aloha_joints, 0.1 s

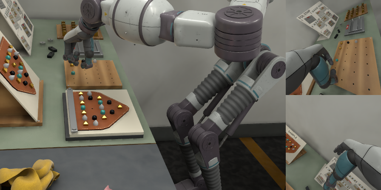R joints 109 36 -39 104 54 -111 43, 773 -186 1200, 0 0 -100, 100 0 0, 119, tips 21 -14 152, 30 130 154, 6 130 155. L joints 106 51 -84 113 79 -54 -2, 666 87 838, -2 5 -100, -45 89 6, 8, tips 24 -38 133, 26 -78 135, 8 -54 93. Torso joints 374. Camera 1036 1355 1357, -40 -81 -42, -91 41 8
[1.845, 0.892, -1.471, 1.980, 1.378, -0.943, -0.030, 0.06, 0.024, -0.038, 0.133, 0.026, -0.078, 0.135, 0.008, -0.054, 0.093, 1.901, 0.628, -0.689, 1.816, 0.943, -1.936, 0.756, 1.00, 0.021, -0.014, 0.152, 0.030, 0.130, 0.154, 0.006, 0.130, 0.155, 0.374]

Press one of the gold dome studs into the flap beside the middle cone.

[1.842, 0.787, -1.468, 1.967, 1.322, -0.969, 0.045, 0.07, 0.025, -0.038, 0.133, 0.026, -0.077, 0.135, 0.008, -0.054, 0.093, 1.900, 0.629, -0.689, 1.816, 0.943, -1.935, 0.755, 1.00, 0.021, -0.014, 0.152, 0.030, 0.130, 0.154, 0.006, 0.130, 0.155, 0.375]
